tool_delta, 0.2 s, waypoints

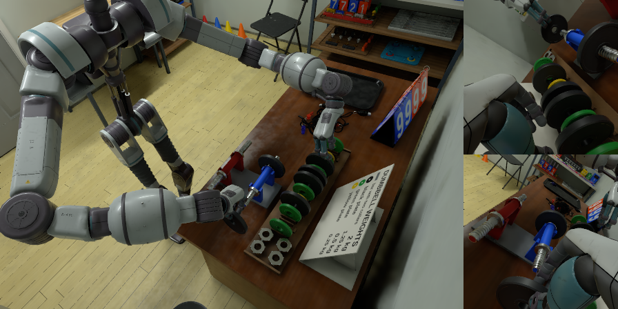R -80 940 546, 1 100 0, 57 -1 82, 9, tips 23 41 153, 29 71 154, 6 70 153. L 298 909 781, 27 94 -20, 59 1 81, 34, tips 22 -31 153, 30 -85 154, 6 -85 154. Base. Camera 1090, -7 75 65, 100 9 0

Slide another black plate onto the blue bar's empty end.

R501502496500500499491t504538483i500476490m501491495 L502500500500500500499t500500500i499501500m500501500 B500500500
